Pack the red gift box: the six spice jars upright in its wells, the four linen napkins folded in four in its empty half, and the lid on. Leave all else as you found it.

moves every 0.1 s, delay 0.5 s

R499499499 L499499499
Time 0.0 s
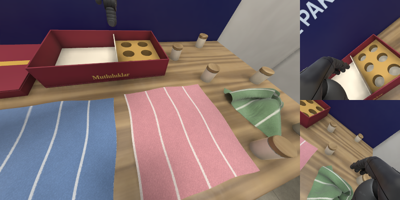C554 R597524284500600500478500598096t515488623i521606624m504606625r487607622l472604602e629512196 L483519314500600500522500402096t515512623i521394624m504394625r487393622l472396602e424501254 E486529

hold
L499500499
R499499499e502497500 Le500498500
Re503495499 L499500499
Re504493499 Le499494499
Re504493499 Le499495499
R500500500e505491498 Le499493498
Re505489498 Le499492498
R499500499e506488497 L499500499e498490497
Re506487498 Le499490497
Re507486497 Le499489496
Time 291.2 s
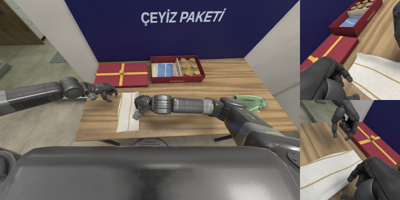C561 R486635304481598489446498584016t515525624i515569625m506543574r490540566l479539560e587603290 L445635323519598490447502415016t516475624i515432625m506457574r490460566l478461559e368559260 E500560

R501500509499510502500 L498499492499490498500
L500500496
L501500498500498500500
hold
hold
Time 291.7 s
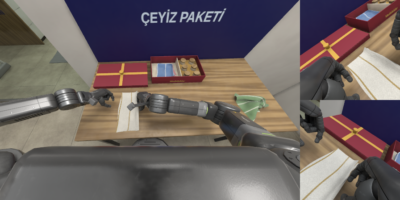C561 R485635312474596493473500596016t515525624i515569625m506543574r490540566l479539560e582608288 L443635316527596494475501403016t516475624i515432625m506457574r490460566l478461559e365560251 E500560

hold
hold
L501499501
hold
L501500501
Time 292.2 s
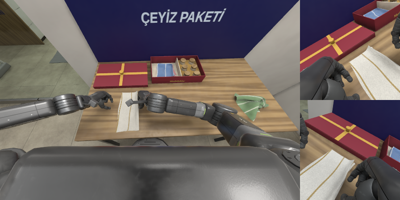C561 R485635314471596494481500598016t515525624i515569625m506543574r490540566l479539560e581610287 L442635314529596496484501401016t516475624i515432625m506457574r490460566l478461559e365559249 E500560

L501500501
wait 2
R498502501500501501500t500496500i500503500 L504501500500499499500t500504500i500496500
R496505501500502501500t500490500i500509500e496501501 L508505500499497499500t500510500i500490500
R493510501499503501500t500490500i500510500 L513509499499495499500t500510500i500490500
R491512501499503501500t500493500 L517512500499494499500
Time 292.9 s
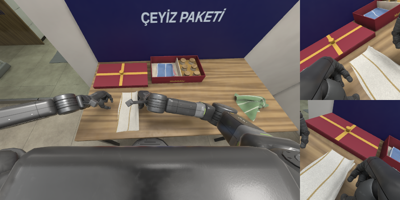C561 R485635314471596495481500598016t515525624i515569625m506543574r490540566l479539560e581610287 L442635314529596496484500401016t516475624i515432625m506457574r490460566l478461559e365560250 E500560

R489513501499503502500 L518513499499494499500
R490514501499503502500 L517514499499494499500
R492514501 L514514499499495499500
R494514500499502501500 L512514500500496499500
R497513500 L507513500e505508509
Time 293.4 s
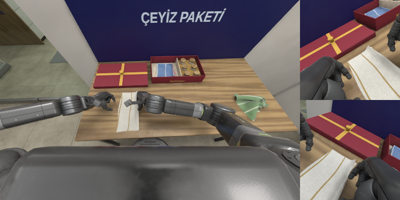C561 R483638315470595495484501599029t515516624i515578625m506543574r490540566l479539560e579610287 L446638314530595496488500401029t515484624i515422625m506457574r490460566l478461559e366562252 E500560

R499512500 L503512499500499500500
R501510500 L501510500
R501507500 L501508499
R501504500
R501501500
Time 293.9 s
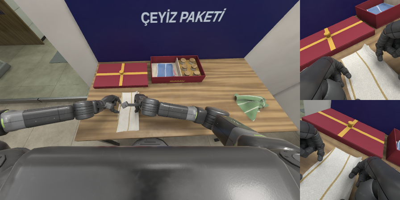C561 R478645315468595494488502599032t515515624i515579625m506543574r490540566l479539560e575614284 L453645314533595498497499400032t515485624i515421625m506457574r490460566l478461559e369570259 E500560

hold
hold
hold
hold
R501499501
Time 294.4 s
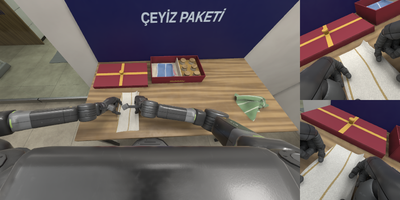C561 R478649315468595494488502599032t515515624i515579625m506543574r490540566l479539560e575615282 L453650314533595498497499400032t515485624i515421625m506457574r490460566l478461559e370572261 E500560

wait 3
R500500500 L501501500
R500502500 L501502500
R500504500 L501503500
R501505500 L501504500
R501505500 L501505500
R501505500 L501505500
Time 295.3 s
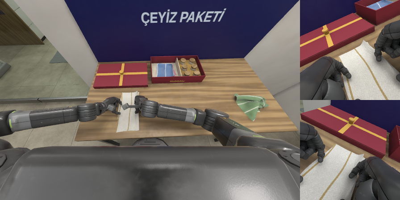C561 R478649315468595494488502599032t515515624i515579625m506543574r490540566l479539560e575615282 L453650314532595498498499400032t515485624i515421625m506457574r490460566l478461559e370572261 E500560

R501505500 L501505500
R501505499 L501505500
R501504499 L501504500
R501503500e500499501 L501503500
Re500498502 Lt499500500
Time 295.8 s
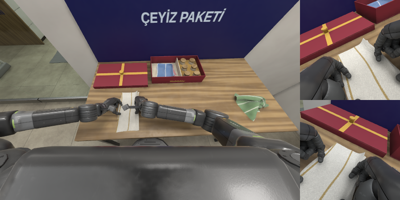C561 R478652315468595494488502599032t515515624i515579625m506543574r490540566l479539560e575616282 L453652314532595498498498400032t515485624i515421625m506457574r490460566l478461559e371573262 E500560

Ri500500501
Li499499501
hold
hold
R501503499t500505500i500495500 L500503498t500495500i500505500
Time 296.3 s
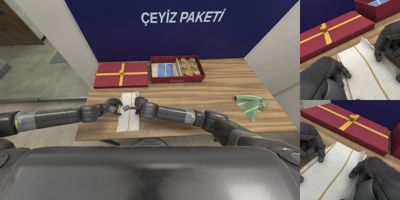C561 R478654316468594495488501599032t515515624i515579625m506543574r490540566l479539560e575616282 L453654314533595498497499400032t515486624i515421625m506457574r490460566l478461559e371574262 E500560

R501503498 L500503497i500506500
R501503497t500505500i500494500 L501503497t500495500
R501502496t500504500i500494500 L501503496t500496500i500506499
R501502495t500504500i500494500 L501503496t500496500i500507499
R501503495t500504500i499494500 L500503495i500506500
R502503496t500504500i499493500 Lt500497500
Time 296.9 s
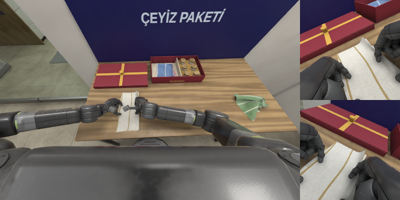C561 R478653316468594496488501599029t515517624i515578626m506543574r490540566l479539560e575616282 L453653314533594499497500400030t515484624i515422626m506457574r490460566l478461559e371574262 E500560

R502503496t500504500i500493499 L501502496t499497500i500505500
R502503496t500504500i500492499 L501503496t499497500i500506499
Rt500504500i500493500 L501503495t500496500i500507499
R501502497t500504500i500495500 Li500505500
R501502497t500505500i500495500 L500502496t500497500i500504500
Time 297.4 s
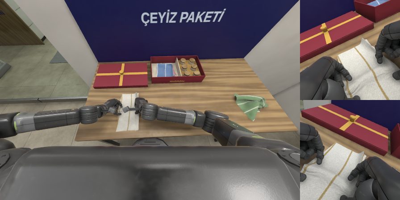C561 R478653314467594495488501599020t515523624i515572626m506543574r490540566l479539560e575616281 L453654313533594499497499400021t516478624i515427626m506457574r490460566l478461559e371574261 E500560

R502502496t500505500i501493500 L500502496i500504500
R502502496t499504500i500494500 L501502496t500497500i500505500
Rt499505500i500494500 L501502496
R501502497t500505500i500493500 L501502496t499498501i500505500
R501502496t500505500i501493500 L500502496t499497501i500506500
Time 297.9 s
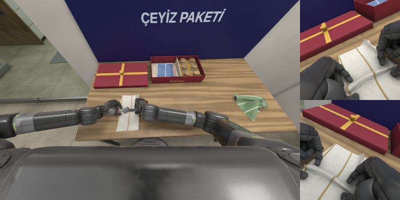C561 R478653313467594495488501599009t515529625i516563626m506543574r490540566l479539560e575617280 L453654311533594498497499400013t515473624i515434625m506457574r490460566l478461559e371574261 E500560

Rt500506499i501492498 L500502496
R502502496t500506499i501491497 L500503496t500496500i501506500
R502502497t500502499i500497499 L500503496t500495500i501507500
Rt501510497i502490497m500500499r500500499l500500499 Lt499495500i501507500
R501502499t501517494i503482493m500500497r500500497l501500497 Lt499495500i501509498
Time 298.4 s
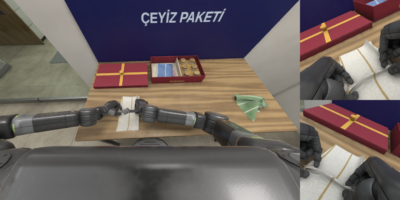C561 R478653312467594495488501599000t515535625i516557627m506543574r490540566l479539560e575617280 L453653310533594498497499400006t515469624i516438626m506457574r490460566l478461559e371574260 E500560

Rt502522492i504477490 Lt499494500i500504499
Rm500500497r500500497l501501497 L500503499t499494498i501509497
Rm500500497r500500497l501500497 Lt500486495i503517494m500500498r500499498l501500498
Rm500500497r500500497l500500498 Lt501479491i504524490m500500497r500500497
Rm500500497r500500497l500500498 Lt502477491i505525489m500500497r500500497l501500497
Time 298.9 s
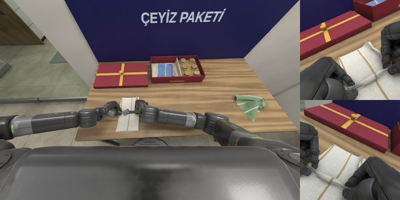C561 R478654311468594495488501599000t515537625i518552626m506543573r490540565l479539559e576617279 L453653309533594498497499400000t516464625i516444627m506457574r490460566l478461559e370574259 E500560

Rm500500497r500500497l500500498 Lt501477491m500500497r500500497
Rm500500497l500501498 Lm500500497r500500497l501500497
Rm500500497r500501498l500501498 Lm500500497r500500497
R502501500m500500497 L500502500m500500497r500500497l500500498
R502498500m500501498r500501499l500501499 L500499500m500500497r500500497l500500498
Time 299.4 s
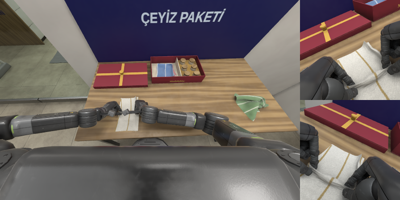C561 R478653310468594495488502599000t515537625i517552626m506543569r490540561l479539555e575617279 L453653309533594498497499400000t516462625i517447626m506457572r490460564l479461558e370574259 E500560

R502494501r499501499l500501499 L500495500m500500497l500499498
R501489502501500500500t502521492i503478490m500501499 L500490501m500500497r500499498
R501486502t501515495i502484494r500501499l500501499 L500486502m500499498l500499499
R501484501t501511497i501488496r500501499e498495507 L501484502501500500500m500499498l500499499
R502484501e498495508 L501484502r499499499
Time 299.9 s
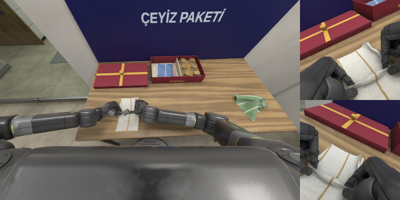C561 R478653310468594495488502599000t515537625i517552626m506544564r490541558l479541552e575617279 L453653309533594498497499400000t516462625i516447626m506456567r490460560l479461554e370574259 E500560

R501484502501500500500r500501499e498496507 L501484503m500499499l500499499
R501485503e497496506 L501484504r499499499
R501483504e497495507 L501483504r500499499
R501481505e497494508 L501482505r500498499
R501480506e496494509 L502480507
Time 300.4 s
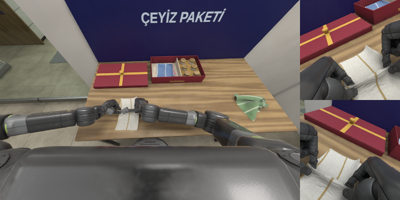C561 R478648311468595495488501599000t515537625i516552626m506545563r490542556l478542551e575616281 L453648309533594498498499400000t516462625i516447626m506456563r491459557l479459552e369572259 E500560

R502479508e496492510 L502478508
R502478509e496492511 L501478510
R502478510e496491511 L502478509
R502478510 L502478510
R503478510 L503478510
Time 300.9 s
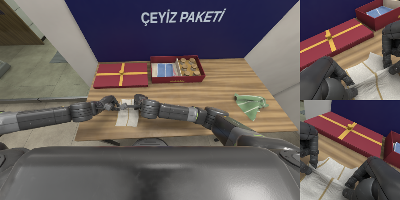C561 R479638313468595496488500599000t515537625i517552626m506545563r490543556l478542550e574613285 L453639312533594498498499400000t516462625i516447626m506455563r490457556l478459551e368567258 E500560

R505479511 L504479512
R507479513 L507479513
R509478515 L509478515
R510479516 L511479516e507495518
R513481516 L514481516e508495521
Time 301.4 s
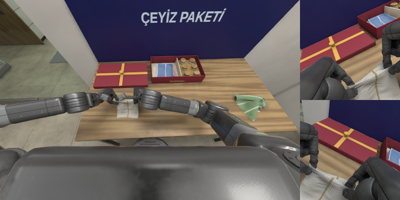C561 R479629317468595496488500599000t515537625i517552626m506545563r490543556l478542550e573610289 L454629316533595499498499400000t516462625i516447626m506455563r490457556l478459551e368564259 E500560

R518483514 L517483514
R524487511 L523487511
R529491508e526491498 L529490508501499500500
R533495505 L533494505
R534496504 L534497504
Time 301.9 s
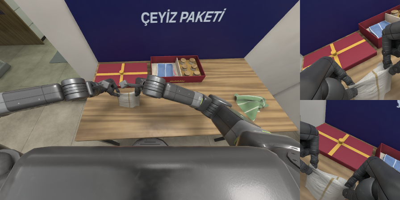C561 R483618324468595496488500599000t515537625i517552626m506545563r490543556l478542550e574605294 L457619323533595498498499400000t516462625i516447626m506455563r490457556l478459551e370562265 E500560

R533497502 L533498503
R533497502 L533498503
R532498502 L533497502e527503529
R531498502 L531498502
R525498502 L525498502
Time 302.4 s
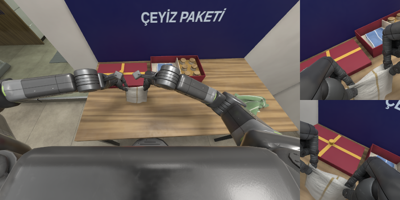C561 R495613329468595496488500599000t515537625i517552626m506545563r490543556l478542550e584600294 L470614328533595499498500400000t516462625i516447626m506455563r490457556l478459551e377563278 E500560

R518498501 L517499501
R509499500 L508498500
hold
hold
L500499499
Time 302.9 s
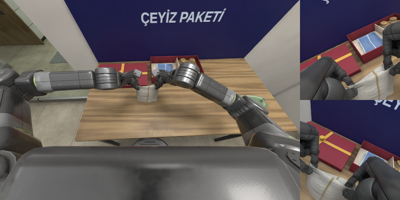C561 R511613330468595496488500599000t515537625i517552626m506545563r490543556l478542550e599598287 L486614329533595499498500400000t516462625i516447626m506455563r490457556l478459551e389566293 E500560

hold
hold
hold
R499499498 L499499498
hold
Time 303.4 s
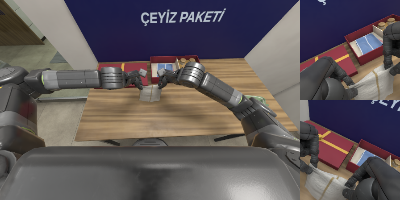C561 R514613331468595496488500599000t515537625i517552626m506545563r490543556l478542550e603596284 L489613330533595499498500400000t516462625i516447626m506455563r490457556l478459551e394567296 E500560

hold
hold
hold
hold
hold
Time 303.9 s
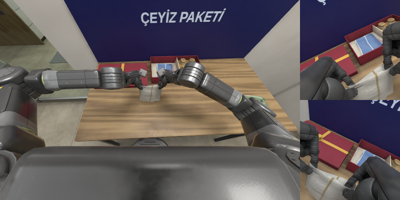C561 R514613330468595496488500599000t515537625i517552626m506545563r490543556l478542550e603596284 L489613330533595499498500400000t516462625i516447626m506455563r490457556l478459551e394567296 E500560

hold
hold
hold
hold
hold
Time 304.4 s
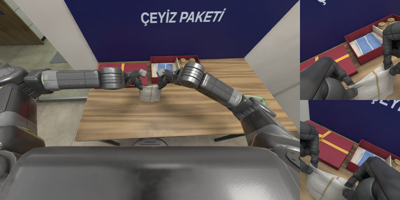C561 R514613330468595496488500599000t515537625i517552626m506545563r490543556l478542550e603597284 L489613330533595499498500400000t516462625i516447626m506455563r490457556l478459551e393567296 E500560

hold
B502497500
B510489500
B520477500
B530466500
B536458500
R505501504 B538455500
B537456500
L497498497500500500500 B532462500
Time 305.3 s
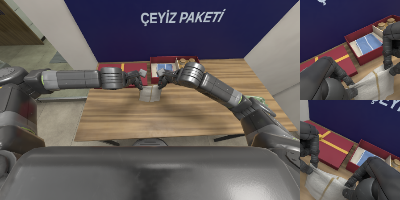C561 R514613331468595496488500599000t515537625i517552626m506545563r490543556l478542550e604597285 L489613330533594500498500400000t516462625i516447626m506455563r490457556l478459551e395567297 E500560

B524472500
L496498496 B513484499
hold
hold
hold
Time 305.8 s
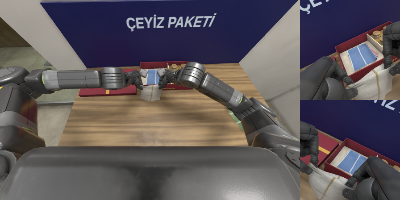C561 R514613330468594496488500599000t515537625i517552626m506545563r490543556l478542550e602596283 L489613329532595499498500400000t516462625i516447626m506455563r490457556l478459551e393567295 E500560

hold
hold
hold
hold
hold
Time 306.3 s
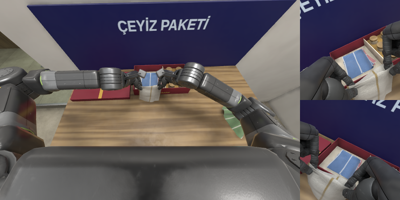C561 R513613330468595496488500599000t515537625i517552626m506545563r490543556l478542550e602597284 L488613329532595499498500400000t516462625i516447626m506455563r490457556l478459551e392567295 E500560

hold
hold
hold
hold
hold
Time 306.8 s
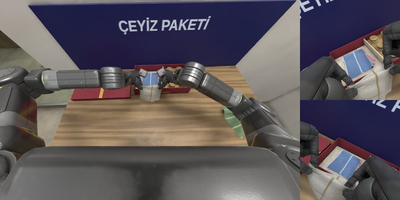C561 R514613330468595496488500599000t515537625i517552626m506545563r490543556l478542550e603596284 L489613329532595499498500400000t516462625i516447626m506455563r490457556l478459551e393567296 E500560

hold
hold
hold
hold
hold
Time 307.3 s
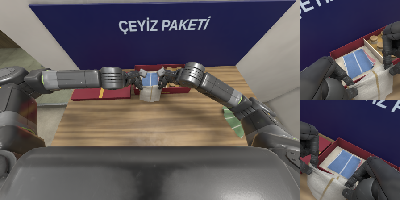C561 R514613330468595496488500599000t515537625i517552626m506545563r490543556l478542550e603597284 L489613329532595499498500400000t516462625i516447626m506455563r490457556l478459551e394567296 E500560

hold
hold
hold
hold
hold
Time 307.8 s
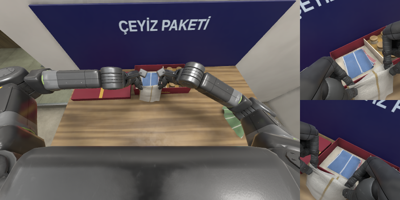C561 R514613330468595496488500599000t515537625i517552626m506545563r490543556l478542550e603597284 L489613329532595499498500400000t516462625i516447626m506455563r490457556l478459551e394567296 E500560

hold
hold
hold
hold
hold
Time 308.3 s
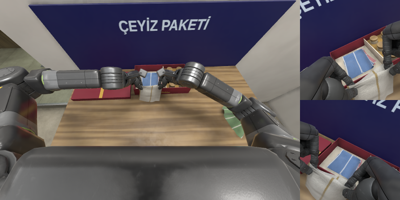C561 R514613330468595496488500599000t515537625i517552626m506545563r490543556l478542550e603597284 L489613329532595499498500400000t516462625i516447626m506455563r490457556l478459551e394567296 E500560

hold
R500500505 L500500505
R499502512 L499501512500501500500
R498503520500499500500 L498503520
R497504526500499499500 L496504526500502501500
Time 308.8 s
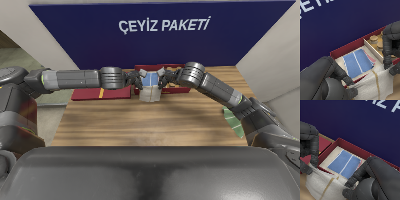C561 R514613330468595496488500599000t515537625i517552626m506545563r490543556l478542550e603597284 L489613329532595499498500400000t516462625i516447626m506455563r490457556l478459551e394567296 E500560

R496505529500499499500 L496505529
R496505529501499499500 L496504529501502501500
R497506528t501514496i502486495 L497505528e504497504
R498507527501499500500t501513496i502487495 L498506527501502500500
R499508525t502515495i503485494 L498508525
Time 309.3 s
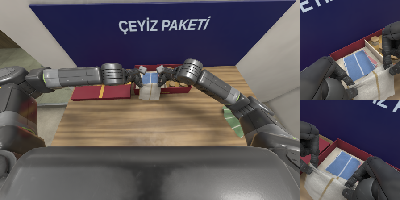C561 R514614336468595496487500599000t515537625i517552626m506545563r490543556l478542550e602596285 L488614335532595499497500400000t516462625i516447626m506455563r490457556l478459551e394567297 E500560

R499509522t501512496i502488496 L498509522
R499511520t501515495i502485494 L499510520
R499512520t501512496i501487495 L500511520
R500512520t501512496 L500513520
R500512519 L500513519
